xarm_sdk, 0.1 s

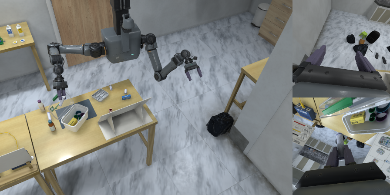R 423 -596 1088, 70 -11 -71, -36 80 -48, 22. L 573 442 1121, 86 8 -50, 9 -100 0, 94. Base. Camera 1767 -484 2465, -62 26 -74, 35 93 3
right.set_servo_cartesian([423.1, -596.0, 1088.0, -145.7, 31.0, -136.3])
right.set_gripper_position(196)
left.set_servo_cartesian([572.8, 442.2, 1120.7, 180.0, -60.2, 5.1])
left.set_gripper_position(850)
base.move(0.0, 0.0, 0.0)

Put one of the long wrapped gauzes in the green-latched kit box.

right.set_servo_cartesian([435.5, -556.8, 1068.0, -155.3, 38.8, -154.3])
right.set_gripper_position(152)
base.move(0.1, 0.1, 0.0)
